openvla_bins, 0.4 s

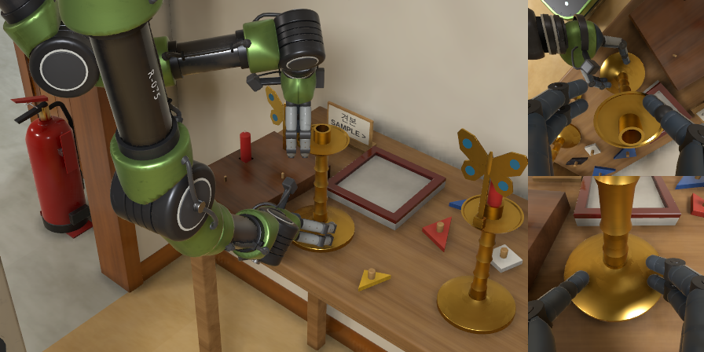R 86 90 1592, 59 7 81, 76 30 -58, 61, tips 0 -38 145, 12 40 147, -12 41 147. L 59 -67 1475, 2 80 60, 3 -60 80, 59, tips 0 38 146, 12 -38 146, -12 -38 146. Base. Camera 1823, -2 -80 -60

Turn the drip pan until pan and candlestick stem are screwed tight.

128 128 128 128 128 128 127 128 128 128 128 128 128 128 128 128 181 130 124 128 128 128 121 128 128 128 128 128 128 128 128 128 128 128 128
